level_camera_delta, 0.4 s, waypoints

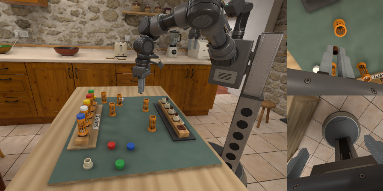R 362 78 1147, 0 100 0, 58 0 82, 110. L 0 259 696, -1 100 0, -38 0 -93, 11. Base. Camera 1222, 2 38 92, 100 -5 0

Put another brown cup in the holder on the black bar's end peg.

R500500500500500500500 L596516517500528499498 B500500499
